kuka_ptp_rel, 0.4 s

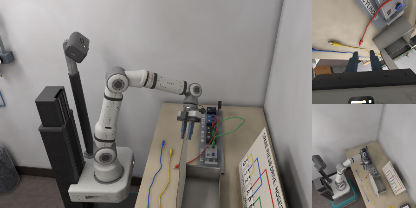R joints -16 10 104 -38 91 -20, 470 -27 105, -15 -69 -71, 74 -56 38, 27. Torso joints 222. Base. Camera 437 -1088 965, -8 84 -54, 100 7 -5

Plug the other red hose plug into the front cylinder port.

PTP_REL {A1 5.94, A2 4.05, A3 -2.91, A4 1.97, A5 2.98, A6 -20.74}
